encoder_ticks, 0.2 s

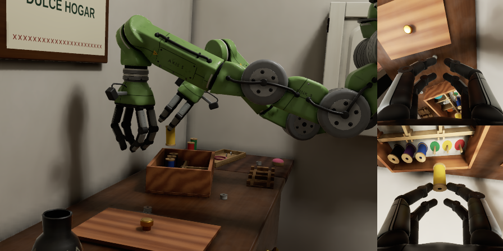R joints -19 16 49 70 131 124 53, 656 -23 193, 56 10 -82, -18 98 0, 24, tips 19 -20 147, 18 20 147, -18 15 145, -18 -13 145. L joints 5 36 60 17 119 149 -83, 639 247 169, 0 0 -100, 96 -29 0, 13, tips 18 14 146, 18 -15 146, -18 -15 146, -18 14 147. Torso joints 834. Base. Camera 213 1164 359, 30 -94 -14, -95 -31 5
1831,2225,2604,2844,3544,3457,2653,24,19,-20,147,18,20,147,-18,15,145,-18,-13,145,2105,2462,2733,2239,3403,3745,1101,13,18,14,146,18,-15,146,-18,-15,146,-18,14,147,834,0,0,2048

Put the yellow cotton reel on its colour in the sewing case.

1814,2229,2573,2845,3576,3412,2680,9,19,-15,145,18,13,145,-18,14,145,-18,-13,145,2106,2462,2733,2238,3403,3745,1101,12,18,14,146,18,-15,146,-18,-15,146,-18,14,147,834,0,0,2048
